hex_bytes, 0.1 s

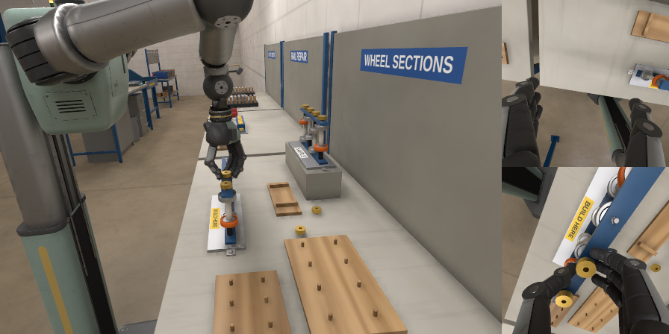R -85 314 817, 0 100 0, 78 0 63, 24, tips 0 -21 145, 23 16 146, 0 21 147, -23 16 146. L -127 186 1244, 1 100 0, 18 0 -98, 126, tips 0 76 145, 23 -74 147, 0 -74 147, -23 -74 147. Base. Camera 488, -2 35 94, 100 5 0

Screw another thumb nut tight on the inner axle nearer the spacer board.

7FC7FA7FF8017FA810ED88008008008008107FE800800800800800800800800800800800800000800800800800800800800800800800800800800800800
